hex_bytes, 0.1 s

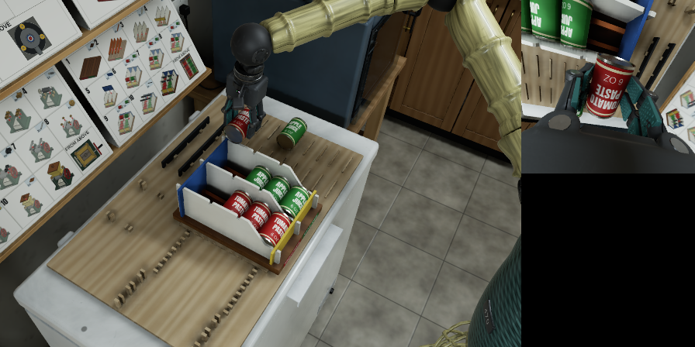R -11 841 904, -7 100 5, -85 -9 51, 53. Camera 1884, 3 75 66, 100 -4 0

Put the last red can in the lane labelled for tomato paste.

91F7D57EC7DF8148039D1
